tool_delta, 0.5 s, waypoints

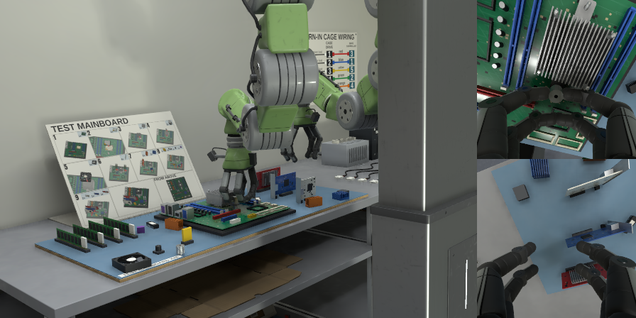R 178 279 1699, 0 100 0, -87 0 -48, 56, tips 19 -36 146, 18 36 147, -18 36 147, -18 -36 147. L -10 357 1457, 0 100 0, 47 0 88, 12, tips 18 13 130, 18 -15 130, -18 -5 129, -18 5 128. Base. Camera 1258, -1 16 99, 100 4 0

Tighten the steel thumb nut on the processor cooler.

R500500500500500500501t500500500i500500500m500500500r500500500 L500497499500500522488t500482488i500527481m500524481r500476481 B500500500
